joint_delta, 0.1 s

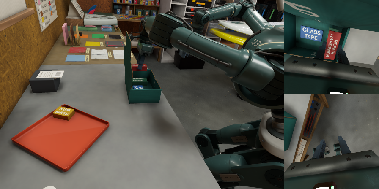R joints 121 42 -114 115 101 -74 68, 436 -157 150, 17 3 -98, 0 -100 -3, 40. L joints 104 16 -107 71 98 -85 100, 568 103 117, 11 13 -99, 73 -68 -1, 33. Torso joints 255. Base. Camera 101 758 460, 46 -70 -54, -80 -59 9

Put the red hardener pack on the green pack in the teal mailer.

L498499494501500509501497 B500500500
